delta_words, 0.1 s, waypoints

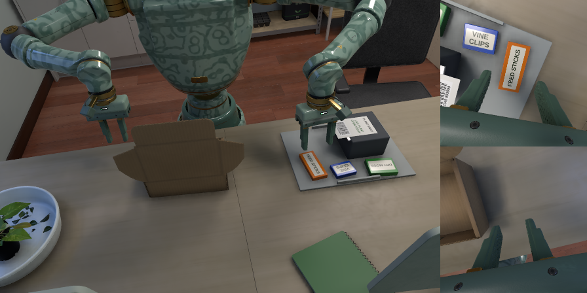R -349 623 677, 1 99 -17, -100 0 -6, 34. L 211 654 640, 3 99 -16, -97 -1 -23, 62. Base. Camera 1510, -6 71 70, 100 8 0

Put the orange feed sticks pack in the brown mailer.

R right 0 tipaway 0 L tipaway 0 B500500500
